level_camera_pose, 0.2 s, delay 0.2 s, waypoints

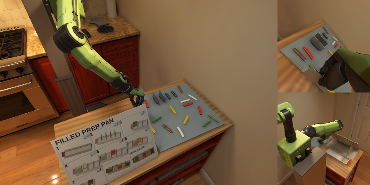R -22 713 633, 1 97 -22, 88 10 46, 0, tips 15 38 124, 24 52 126, 6 53 125, -10 43 57. Base. Camera 830, -1 69 72, 100 1 0
R494678408501597478588510546000t500500500i500500500m500500500r500500500 B500500500

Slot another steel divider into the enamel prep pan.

R494678408501597477588510546000t500508497i499494498m500496498 B380500499
